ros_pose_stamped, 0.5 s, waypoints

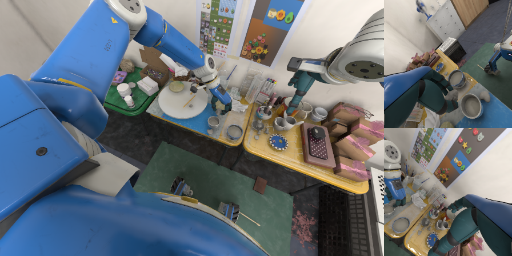R 496 -108 366, 0 0 -100, 100 0 0, 96, tips 15 -12 123, 21 106 124, 4 106 125. L 560 92 122, -1 0 -100, 5 100 0, 23, tips 15 -27 125, 22 -65 126, 4 -64 125. Base. Camera 109 29 665, 48 22 -85, 42 -91 0
right_pose: {position: {x: 0.4961, y: -0.1085, z: 0.3658}, orientation: {x: 0.707, y: 0.707, z: 0.000, w: 0.001}}
right_gripper: {position: 0.0960}
right_thumb: {thumb_x: 0.0150, thumb_y: -0.0120, thumb_z: 0.1231}
right_index: {index_x: 0.0212, index_y: 0.1056, index_z: 0.1243}
right_middle: {middle_x: 0.0040, middle_y: 0.1063, middle_z: 0.1253}
left_pose: {position: {x: 0.5604, y: 0.0917, z: 0.1222}, orientation: {x: -0.025, y: -1.000, z: -0.002, w: 0.003}}
left_gripper: {position: 0.0230}
left_thumb: {thumb_x: 0.0149, thumb_y: -0.0268, thumb_z: 0.1248}
left_index: {index_x: 0.0216, index_y: -0.0654, index_z: 0.1258}
left_middle: {middle_x: 0.0044, middle_y: -0.0641, middle_z: 0.1255}
base: {forward: 0.0000, left: 0.0000, turn_left: 0.000}

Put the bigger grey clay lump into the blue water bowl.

right_pose: {position: {x: 0.4962, y: -0.1087, z: 0.3658}, orientation: {x: 0.707, y: 0.707, z: 0.000, w: 0.000}}
left_pose: {position: {x: 0.5357, y: -0.0122, z: 0.0946}, orientation: {x: -0.014, y: -1.000, z: -0.001, w: 0.002}}
left_gripper: {position: 0.0089}
left_thumb: {thumb_x: 0.0157, thumb_y: -0.0319, thumb_z: 0.1239}
left_index: {index_x: 0.0210, index_y: -0.0617, index_z: 0.1249}
left_middle: {middle_x: 0.0044, middle_y: -0.0630, middle_z: 0.1253}
